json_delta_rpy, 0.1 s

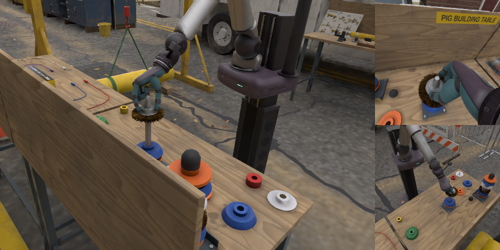R 638 169 245, 17 47 -86, 94 -34 0, 26, tips 15 17 124, 14 72 126, 6 45 63, -10 42 56, -22 42 51. Base. Camera 1011 939 653, -50 -72 -48, -84 54 6

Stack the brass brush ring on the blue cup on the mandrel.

{"arm": {"position": {"x": 0.1, "y": 0.1, "z": -19.8}, "grip": 0.12}}
